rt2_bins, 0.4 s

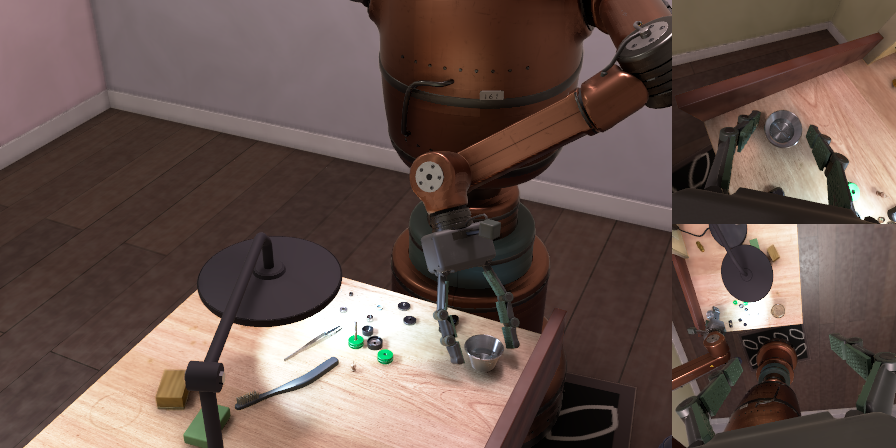R 587 -254 522, 0 0 -100, 0 -100 0, 138. L 694 141 38, 47 39 -79, 64 -77 0, 82. Camera 1690 277 883, -79 -29 -53, -33 94 -3

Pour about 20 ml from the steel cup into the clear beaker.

0 128 128 128 128 128 128 0 114 116 161 128 128 128 90
